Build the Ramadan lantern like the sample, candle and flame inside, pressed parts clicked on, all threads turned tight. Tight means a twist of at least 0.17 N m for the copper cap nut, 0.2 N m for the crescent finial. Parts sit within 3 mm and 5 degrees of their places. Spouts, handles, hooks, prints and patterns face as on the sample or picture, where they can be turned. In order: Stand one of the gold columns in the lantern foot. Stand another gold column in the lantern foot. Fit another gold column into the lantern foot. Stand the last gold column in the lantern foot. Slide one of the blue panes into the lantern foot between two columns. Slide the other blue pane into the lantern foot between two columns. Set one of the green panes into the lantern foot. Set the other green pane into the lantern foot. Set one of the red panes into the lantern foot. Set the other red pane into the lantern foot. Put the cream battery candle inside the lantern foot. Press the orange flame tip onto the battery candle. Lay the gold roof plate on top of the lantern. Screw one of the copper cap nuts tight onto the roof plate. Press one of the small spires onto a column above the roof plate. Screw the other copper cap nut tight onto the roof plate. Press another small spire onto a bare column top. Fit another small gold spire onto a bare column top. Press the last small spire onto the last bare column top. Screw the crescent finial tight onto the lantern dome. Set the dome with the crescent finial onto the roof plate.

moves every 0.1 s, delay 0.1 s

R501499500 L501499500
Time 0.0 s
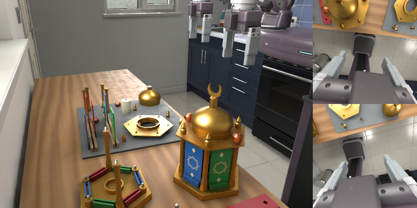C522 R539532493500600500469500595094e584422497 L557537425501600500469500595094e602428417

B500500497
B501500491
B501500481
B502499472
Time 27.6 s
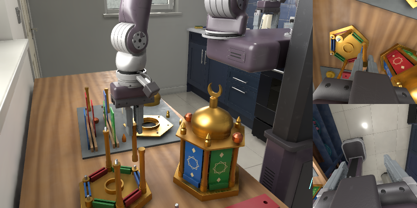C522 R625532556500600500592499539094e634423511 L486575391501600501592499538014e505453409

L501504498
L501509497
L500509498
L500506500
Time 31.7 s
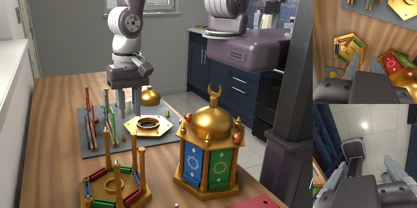C522 R625532556500600501592499539094e634423511 L482567402500600499592500539030e505446417

L482500554
L482500554501499500500
L483500553501499500500
L483500554
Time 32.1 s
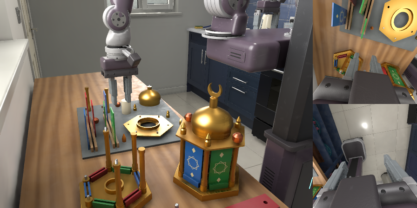C522 R625532556500600501592499539094e633422511 L473567424500600499591500541030e499445431

L483500554501499501500
L482500554
L482499554502499500500
L482500553
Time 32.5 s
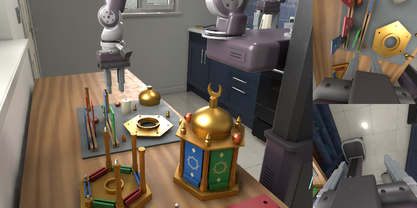C522 R625532556500600501592499539094e634422511 L465567447500600499591500542030e495446447

L483502553501499500500
L483505553
L483508552501499501500
L484513551
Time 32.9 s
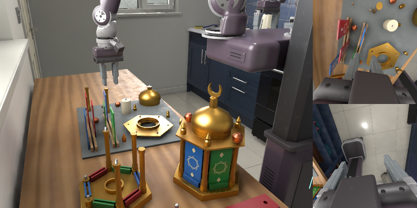C522 R625532556500600500592499539094e634422511 L457568469501600499590500543030e491450461

L484517549501499501500
L486519544501498500500
L489518536
L492514526
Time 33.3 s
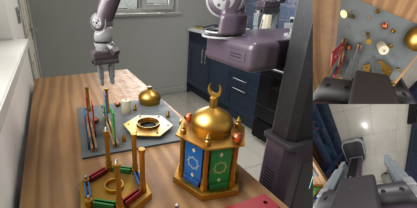C522 R625532556500600500592500539094e634422511 L450575489501600499589500545030e487460474

L495509517
L498504508
L500501503501500501500
hold
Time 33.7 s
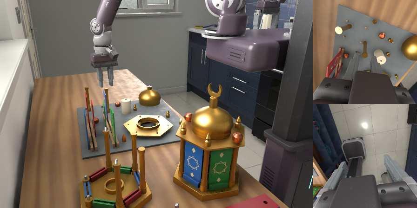C522 R625532556500600500592500539094e634422511 L447579495501600499589500545030e486466479

hold
L501500499
L501503499
L501507500
L501514500
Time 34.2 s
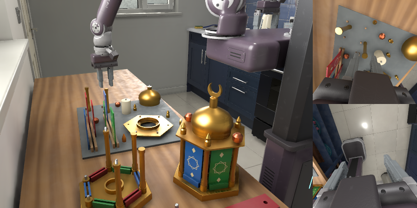C522 R625532556500600500592500539094e634422511 L447580495500600500589500545030e486467479

L502519499
L501516499
L501510500
L501504500
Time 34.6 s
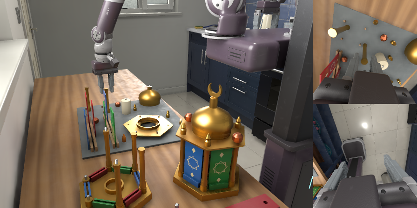C522 R625532556500600500592500539094e634422511 L447587495500600500589500545030e484472480

hold
hold
L501498499500500500470
hold
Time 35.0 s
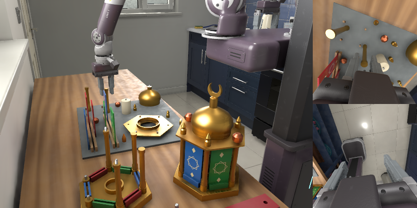C522 R625532556500600500592500539094e634422511 L447588495500600500589500545030e484473480

hold
hold
L501496500
L501491500
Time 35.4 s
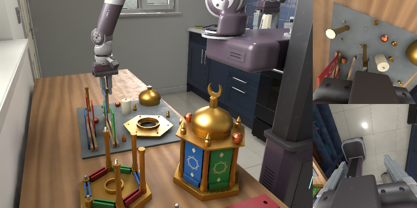C522 R625532556500600500592499539094e634422511 L447588495500600500589500545014e484473480

L503483499
L507474496
L512463494
L517455492
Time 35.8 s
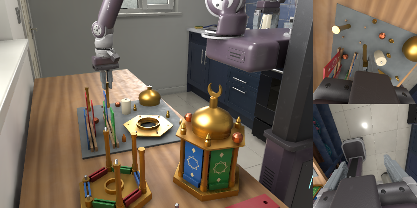C522 R625532556500600500592499539094e634422511 L448582495500600500589500545014e486467479

L519450488
L518451482
L513456472
L507465460
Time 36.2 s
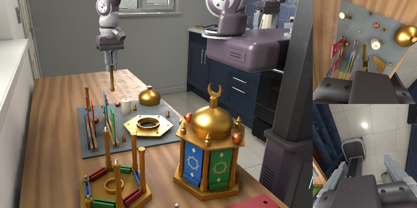C522 R625532556500600500592499539094e634422511 L456559488499600500589501545014e495449474

L501475452
L496484447
L493489444
L492491444
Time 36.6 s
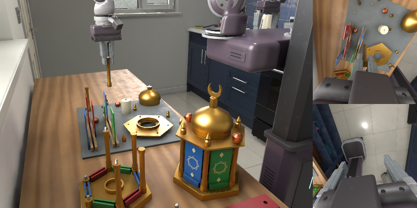C522 R625532556500600500592500539094e634423512 L456550468500600501589500545014e500440462

L493492444
L494495444
L495499444
L497505443499499500500
